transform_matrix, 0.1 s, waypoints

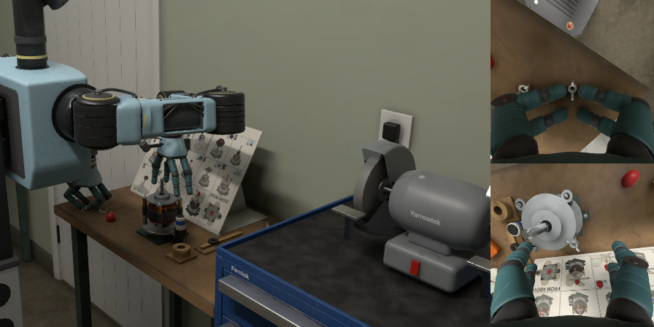R 406 -17 120, -6 -5 -100, 14 99 -6, 112, tips 19 -65 131, 19 65 131, -19 65 131, -19 -65 131. L 289 229 -4, 0 0 -100, -50 87 0, 12, tips 19 14 109, 19 -14 109, -19 -14 109, -19 14 109. Base. Camera -509 -1252 705, 66 68 -32, 73 -68 3
right matrix: -0.989 0.140 -0.057 0.406 0.143 0.988 -0.053 -0.017 0.049 -0.061 -0.997 0.120; gripper: 0.112; thumb: 0.019 -0.065 0.131; index: 0.019 0.065 0.131; middle: -0.019 0.065 0.131; ring: -0.019 -0.065 0.131
left matrix: -0.865 -0.501 0.001 0.289 -0.501 0.865 0.003 0.229 -0.003 0.002 -1.000 -0.004; gripper: 0.012; thumb: 0.019 0.014 0.109; index: 0.019 -0.014 0.109; middle: -0.019 -0.014 0.109; ring: -0.019 0.014 0.109
base: 0.000 0.000 0.000

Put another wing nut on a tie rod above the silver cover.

right matrix: -0.959 0.276 -0.057 0.415 0.279 0.960 -0.039 -0.035 0.044 -0.053 -0.998 0.143; gripper: 0.087; thumb: 0.019 -0.049 0.132; index: 0.019 0.051 0.132; middle: -0.019 0.050 0.132; ring: -0.019 -0.050 0.131
left matrix: -0.866 -0.499 0.003 0.290 -0.499 0.866 0.005 0.229 -0.005 0.002 -1.000 -0.004; gripper: 0.000; thumb: 0.019 0.007 0.109; index: 0.019 -0.007 0.109; middle: -0.019 -0.006 0.109; ring: -0.019 0.006 0.109
